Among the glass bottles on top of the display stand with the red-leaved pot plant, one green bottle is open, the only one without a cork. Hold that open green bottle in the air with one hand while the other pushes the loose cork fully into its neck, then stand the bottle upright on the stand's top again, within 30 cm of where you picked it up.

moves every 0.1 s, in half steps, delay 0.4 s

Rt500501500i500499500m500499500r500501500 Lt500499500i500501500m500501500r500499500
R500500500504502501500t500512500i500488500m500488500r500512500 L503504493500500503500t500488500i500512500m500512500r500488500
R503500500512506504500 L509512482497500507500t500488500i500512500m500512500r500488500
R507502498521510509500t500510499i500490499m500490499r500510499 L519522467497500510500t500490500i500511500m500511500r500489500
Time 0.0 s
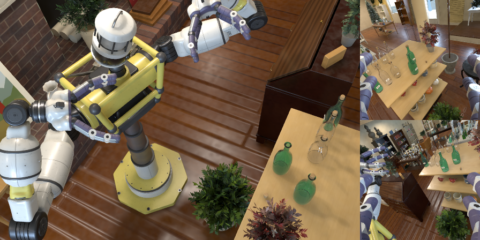C555 R409768444596524516505542409202t529383735i529616735m471616735r471384735e316840358 L515765519531530410406524476202t529617735i529383734m471383734r471617734e568821626

R513504500527512511500t500506499i500490499m500490499r500510499 L531532455497498510500t500494500i500511500m500511500r500489500
R520508498530516514500t500505500i500489500m500489500r500511500 L535540446497500510500t500495500i500511500m500511500r500489500
R524512496530516511500t500506500i500488500m500488500r500512500 L535542446497500507500t500495500i500511500m500511500r500489500
R531516497530516511500t500508500i500488500m500488500r500512500 L537542448497500507500t500493500i500511500m500511500r500489500
R536518493528516510500t500508500i500488500m500488500r500512500 L536540449498500506500t500492500i500511500m500511500r500489500
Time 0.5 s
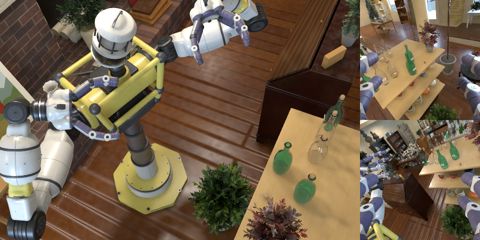C555 R410769444596526515500550413182t529396735i529603735m471603735r471397735e315838358 L517767515530531410405519475182t529604735i529396735m471396735r471604735e569824625

R543522491528518510500t500508500i500488500m500488500r500512500 L538542449498500506500t500492500i500511500m500511500r500489500
R549526490529518508500t500508500i500488500m500488500r500512500 L540542450496500505500t500491500i500511500m500511500r500489500
R554528490529518508500t500509500i500488500m500488500r500512500 L540542450496500505500t500491500i500512500m500512500r500488500
R560530486529518508500t500510500i500488500m500488500r500512500 L540544450496498505500t500491500i500512500m500512500r500488500
R565532483529520508500t500510500i500488500m500488500r500512500 L541544448498498506500t500491500i500512500m500512500r500488500
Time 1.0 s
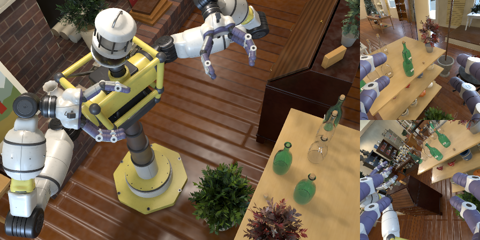C555 R418773442594534508479573435148t529409734i529583734m471583734r471417734e315832359 L528779499528532409404511474150t529591735i529416735m471416735r471584735e571836623

R568534482529520508500t500510500i500488500m500488500r500512500 L542544451498500506500t500490500i500512500m500512500r500488500
R571536482528520507500t500510500i500488500m500488500r500512500 L542544454496500505500t500490500i500505500m500505500r500495500
R575538480528522507500t500511500i500488500m500488500r500512500 L542544454496500505500t500491500i500505500m500505500r500495500
R580540480528522507500t500512500i500488500m500488500r500512500 L542544454t500489500
R583542477529522505500t500512500i500488500m500488500r500512500 L545544454498498503500t500497499i500506499m500506499r500494499
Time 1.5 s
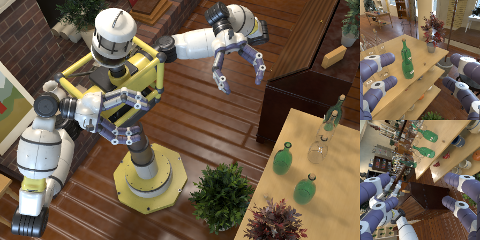C555 R434781438591541502463586464113t529425734i529564734m471564734r471436734e322829360 L538791485527532409404505473116t529576735i529435735m471435735r471565735e573847621

R584544475527522504500t500512500i500488500m500488500r500512500 L543546455498498503500t500487498i500522496m500522496r500478496
R584544475526524503500t500512500i500488500m500488500r500512500 L541546456t500494499i500507499m500507499r500493499
R587544475526524503500t500512500i500488500m500488500r500512500 L543544455t500498500i500493501m500493501r500507501
R590544474526524503500t500512500i500488500m500488500r500512500 L545544457t500503501
R592546471526526503500t500512500i500495500m500495500r500505500 L545546457
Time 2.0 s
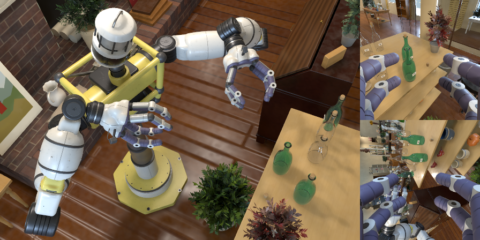C555 R455792432588548496452588498075t529444734i529545734m471545734r471455734e334830360 L550803472526532409404500473093t529563734i529444734m471444734r471556734e574858619

R591544470526526503500t500512500i500495500m500495500r500505500 L545546459
R592544471527526501500t500511500 L544544464
R592546468526526500500t500506498i500486496m500486496r500514496 L543540465
R592546468523526500500t500503500i500499500m500499500r500501500 L535536472
R592544468524528499500t500509497i500488496m500488496r500512496 L527528478
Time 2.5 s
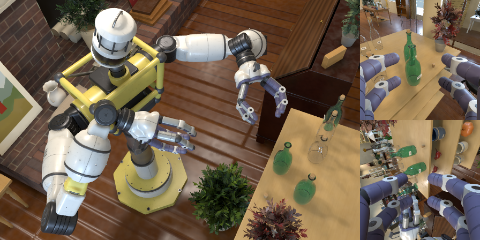C555 R479805425584554490451581531040t529464734i529529735m471529735r471470735e349833362 L561815460525532409404500473091t529559734i529442734m471442734r471558734e573867617

R589542469524528499500t500518494i500478491m500478491r500522491 L517516488
R589544466522528497500t500498502i500506502m500506502r500494502
R586542466522528497500t500491504
R583540469522528497500
R583542469522530497500
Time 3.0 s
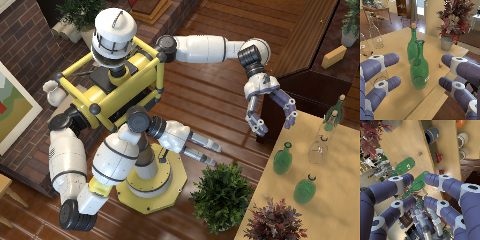C555 R501816417579559485459570559020t529475733i529521733m471521733r471479733e366837366 L570824452525532409404500473091t529559734i529442734m471442734r471558734e573874615

R582540468521530496500
R579538468521530496500
R572534471519530495500
R568532472519530495500
R567530471519532495500
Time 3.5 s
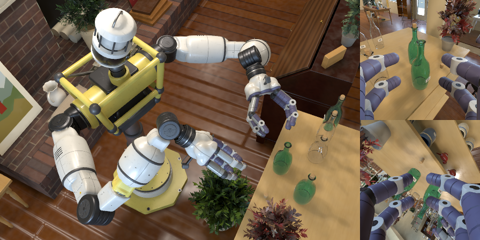C555 R526829407573565479480551584027t529473735i529526735m471526735r471474735e382842373 L571825452526532409404500473091t529559734i529442734m471442734r471558734e573874615

R562530473519532495500
R557528477518532494500
R550524479516532492500
R546522481518532494500
R542520482518532494500
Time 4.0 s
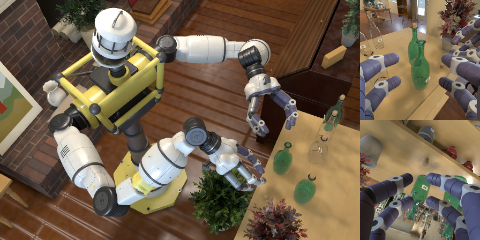C555 R545838398567570473506531595028t529473735i529526735m471527735r471473735e396844382 L571825452526532409404500473091t529559734i529442734m471442734r471558734e573874615

R535516485516532492500
R526510490515530491500
R519506492513528493500
R512506494512524494500
R507504498508520496500
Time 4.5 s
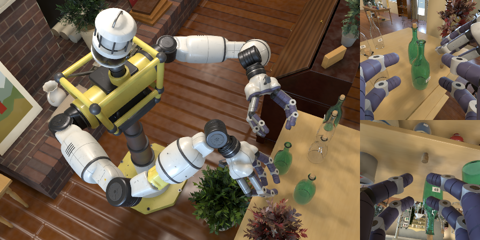C555 R557844392560573467535513593028t529473735i529527735m471527735r471473735e409844392 L571825452526532409404500473091t529559734i529442734m471442734r471558734e573874615

R503500500504512498500
R502498501
hold
R498502499498500499500
hold
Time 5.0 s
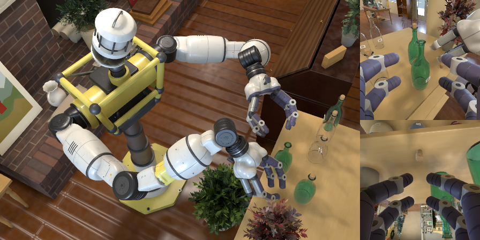C555 R561846391555575463556500583028t529473735i529527735m471527735r471473735e415843398 L571825452526532409404500473091t529559734i529442734m471442734r471558734e573874615

R500500500
R501502498 L502510494
R500508500 L504526483
R500516500 L508544468
R500522500 L511558458
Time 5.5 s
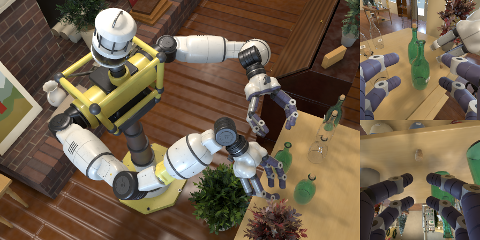C555 R561846391555574462556500583028t529473735i529527735m471527735r471473735e415843399 L571825452526531409404500473091t529559734i529442734m471442734r471558734e573874616

R500524500 L512564453
R498524499 L512566453
R498524499 L513562452
R498522499 L512558453
R499518502 L511548458
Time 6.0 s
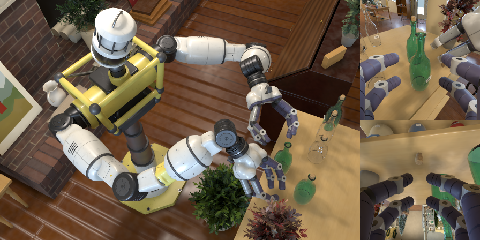C555 R561849391555574462556500583028t529473735i529527735m471527735r471473735e415845398 L573835444526532409404500473091t529559734i529442734m471442734r471558734e572879613

R498514499 L510536465
R498508499 L507524472
L505514478
R500500500501500498500 L503506487499500502500
hold
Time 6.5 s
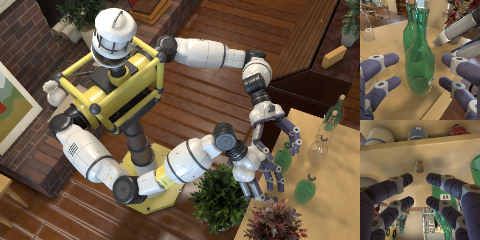C555 R560855391555574462556500583028t529473735i529527735m471527735r471473735e414849396 L576850432525532409404500473091t529559734i529442734m471442734r471558734e570888607

hold
hold
hold
R499508502500500503500
R498516503
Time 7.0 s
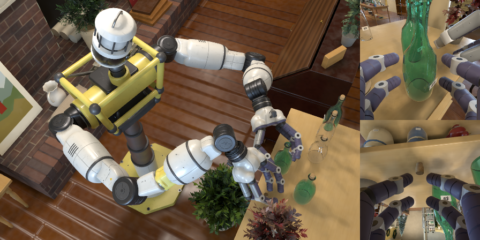C555 R560856390556574462556500583028t529473735i529527735m471527735r471473735e413850396 L577853428525531408404499473091t529559734i529442734m471442734r471558734e570890603

R499518502
R498516499
R500512500
hold
hold
R500502500
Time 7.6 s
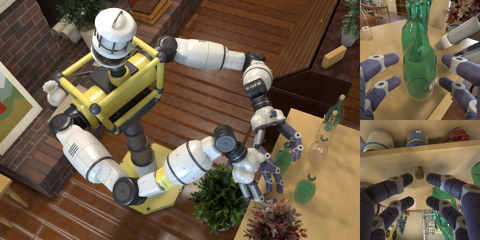C555 R560859391555575462556500583028t529473735i529527735m471527735r471473735e413851396 L577853428525531408404499473091t529559734i529442734m471442734r471558734e570890603

hold
hold
Rt500505500i500495500m500495500r500505500 Lt500495500i500505500m500505500r500495500
hold
Rt500505500i500495500m500495500r500505500 Lt500495500i500505500m500505500r500495500
Rt500505500i500495500m500495500r500505500 Lt500495500i500505500m500505500r500495500
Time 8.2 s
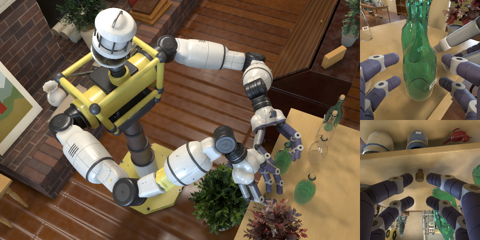C555 R560860391555575462556500583028t529473735i529527735m471527735r471473735e413853395 L577853428525531408404499473091t529559734i529442734m471442734r471558734e570890603

Rt500505500i500495500m500495500r500505500 Lt500495500i500505500m500505500r500495500
Rt500500499i500499500m500495500r500505500 Lt500495500i500505500m500505500r500495500
R500500500t500499499i500500499m500495500r500505500 Lt500495500i500505500m500505500r500495500
Rm500495500r500505500 Lt500495500i500505500m500500501r500495500
Rm500494500r500506500 Lt500501500i500505500m500499500r500495500
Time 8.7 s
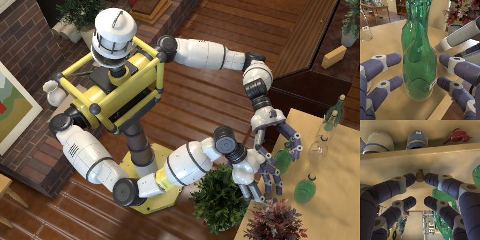C555 R560860391555575463556500583016t529479735i529521735m471521735r471479735e413853395 L577853428525531408404499473079t529552735i529448734m471448734r471552734e570890603

Rm500494500r500506500 Lt500494498i500509498m500510498r500492498
Rt500506498i500490497m500492496r500508496 Lt500481495i500527493m500530492r500475493
Rt500513495i500480492m500483491r500517491 Lt500469490i500543485m500545485r500459485
Rt500518492i500473488m500476486r500525486 Lt500466489i500546483m500548483r500454483
Ri500475489r500524488
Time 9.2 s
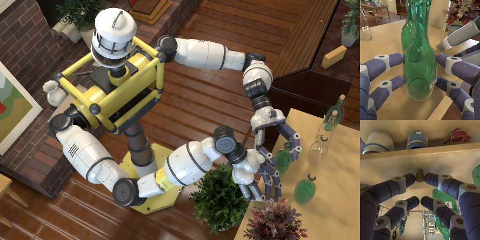C555 R560860391555575462556500583017t529479734i529521735m471513735r471487735e413852395 L577853428525531408404500473070t529548735i529453735m471450735r471546735e570890603

Rt500518493i500475489m500476488 Lr500455484
hold
hold
R500476500 L498486499
R497450500 L497472495
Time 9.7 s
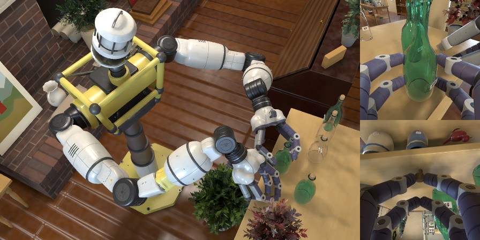C555 R560860391555575463556500583012t529481733i529518734m471510733r471490733e413852395 L577853428525531408404500473065t530546734i529455734m471454734r471545734e570890603

R494422501 L487458487
R490406500 L477454477501502498500
R488400498 L473460466501508498500
R483400499 L472464462500516500500
R478400498 L468472459500520500500
